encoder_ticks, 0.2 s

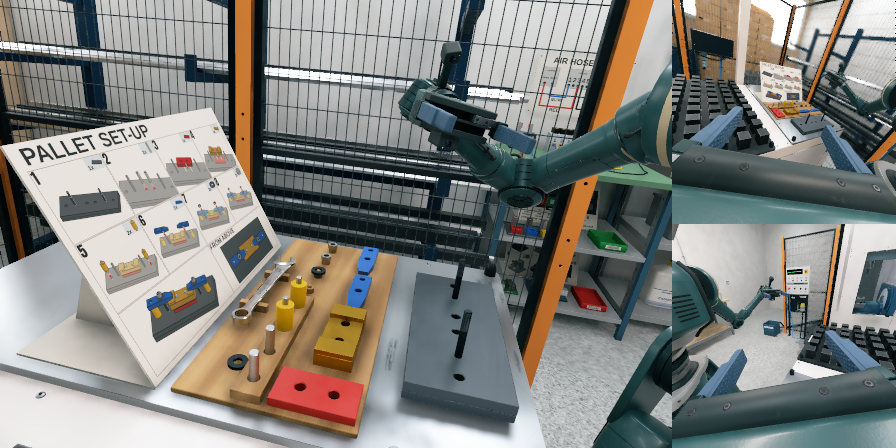R joints -6 52 32 111 -41 83 -69, 351 -300 301, 21 98 -7, 96 -19 19, 110. L joints 18 35 22 103 -66 89 -47, 439 278 286, 31 -95 -7, -95 -31 3, 110. Torso joints 475. Base. Camera 760 103 376, -43 -83 -37, -90 43 8
1974,2639,2416,3315,1580,2994,1266,110,2250,2441,2301,3224,1300,3058,1510,110,475,0,0,2048

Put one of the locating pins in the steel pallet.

1971,2637,2421,3318,1580,2994,1267,110,2249,2442,2302,3226,1301,3059,1511,110,475,12,-5,2073
